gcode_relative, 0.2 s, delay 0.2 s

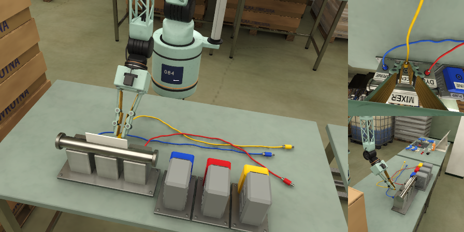R 778 -87 90, 70 -5 -71, 5 100 -1, 16. Camera 1548 204 866, -76 -9 -65, -18 98 7

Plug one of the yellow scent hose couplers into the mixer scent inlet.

G91 G1 X0.2 Y-0.4 Z-0.3 A0.0 B0.0 C0.0 S0.3
